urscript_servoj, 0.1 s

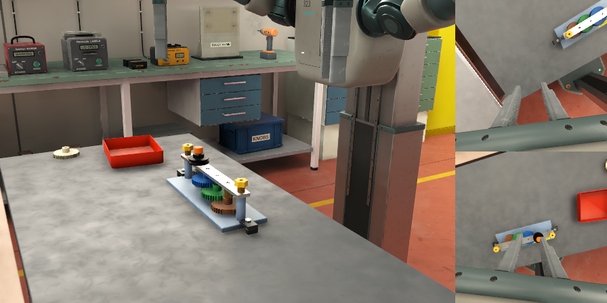R joints 112 17 -96 95 -69 89 -79, 570 -8 1162, 0 0 -100, -40 -92 0, 37. L joints 142 74 -122 124 111 -98 25, 426 423 1162, -1 1 -100, -38 -93 0, 43. Torso joints 745. Base. Camera 958 1064 1286, -44 -84 -30, -89 46 0
servoj([1.9568, 0.2917, -1.6670, 1.6620, -1.2085, 1.5548, -1.3834]) # right
rq_move(182) # right
servoj([2.4708, 1.2836, -2.1261, 2.1556, 1.9346, -1.7153, 0.4417]) # left
rq_move(170) # left
set_torso([0.745])
set_base([0.000, 0.000, 0.0000])

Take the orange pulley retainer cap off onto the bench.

servoj([1.9474, 0.3057, -1.7048, 1.7434, -1.2210, 1.4955, -1.1274]) # right
servoj([2.3687, 1.2167, -2.1241, 2.2245, 1.8907, -1.5819, 0.3295]) # left
set_base([0.000, 0.000, 0.0001])
